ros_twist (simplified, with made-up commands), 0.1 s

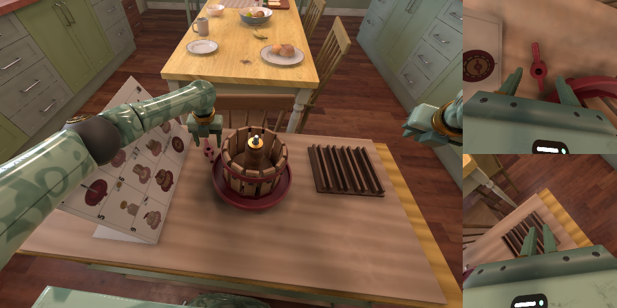R 565 -420 235, 52 -23 -82, -42 -91 -1, 14. L 615 148 68, 0 -1 -100, 4 -100 1, 67. Base. Head 7 52. Camera 161 9 596, 62 7 -78, 12 -99 0

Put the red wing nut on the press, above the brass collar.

right_twist: {linear: {x: 0.000, y: 0.000, z: 0.000}, angular: {x: 0.00, y: 0.00, z: 0.00}}
right_gripper: {position: 0.014}
left_twist: {linear: {x: 0.005, y: 0.000, z: -0.046}, angular: {x: 0.00, y: 0.00, z: 0.00}}
left_gripper: {position: 0.067}
cmd_vel: {linear: {x: 0.000, y: 0.000}, angular: {z: 0.00}}
head: {pan: 0.00, tilt: 0.00}
